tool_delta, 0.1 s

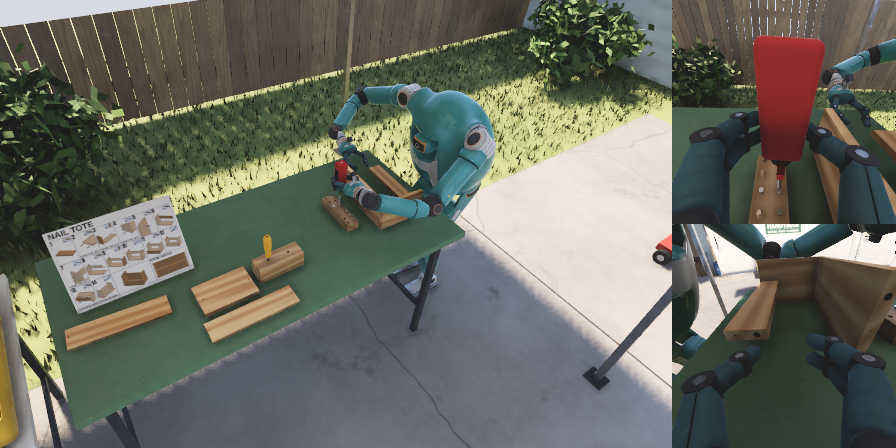R 182 1287 1798, 53 27 -81, -84 0 -55, 50, tips 0 -34 145, 12 32 146, -12 33 147. L 81 1175 1544, -48 21 85, 87 -1 49, 35, tips 0 26 144, 12 -26 146, -12 -27 146. Base. Camera 1359, 3 68 73, 100 -5 0

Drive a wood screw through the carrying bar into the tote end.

R500500500500500500499t500500500i500500500m500500500 L499500499500499500485t500461479i500532487m500533486
